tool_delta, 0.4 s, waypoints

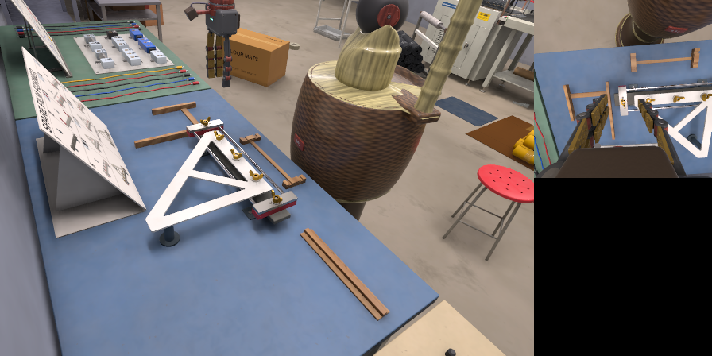R -90 388 927, 1 100 0, 52 -1 -85, 60. Base. Camera 605, 7 63 78, 99 -11 0

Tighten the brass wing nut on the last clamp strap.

R501499498500501500500 B500500500
